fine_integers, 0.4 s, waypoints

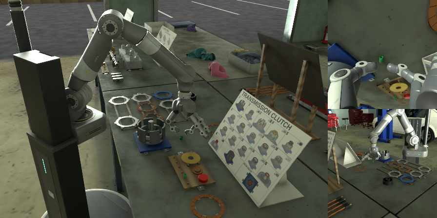R 341 -417 886, -19 -10 -98, 35 -94 3, 23, tips 0 -25 158, 30 125 157, 0 22 160, -30 122 159. Base. Camera -611 -1086 1601, 69 57 -45, 64 -77 0
34121,-41720,88569,30085,5392,-3163,2329,0,-2476,15776,3035,12474,15660,0,2184,15985,-3034,12231,15917,0,0,0

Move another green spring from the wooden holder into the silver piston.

34230,-41569,85326,30098,5226,-3138,2318,0,-2460,15776,3034,12461,15694,0,2200,15984,-3034,12549,15605,18,-1,0
